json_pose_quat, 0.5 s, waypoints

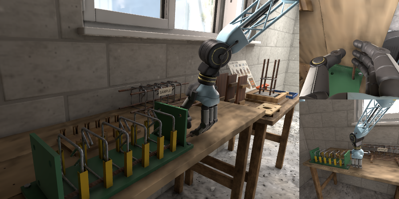R 430 -338 26, 21 -3 -98, -97 13 -21, 18, tips 0 -22 176, 30 19 178, 0 19 178, -30 19 178. Camera 132 344 318, 58 -78 -25, -80 -60 2
{"arm": {"position": [0.430, -0.338, 0.026], "rotation": [0.067, -0.656, 0.748, -0.081], "gripper": 0.018, "thumb": [0.000, -0.022, 0.176], "index": [0.030, 0.019, 0.178], "middle": [0.000, 0.019, 0.178], "ring": [-0.030, 0.019, 0.178]}}

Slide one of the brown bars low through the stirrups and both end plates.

{"arm": {"position": [0.432, -0.321, 0.026], "ring": [-0.030, 0.020, 0.178]}}
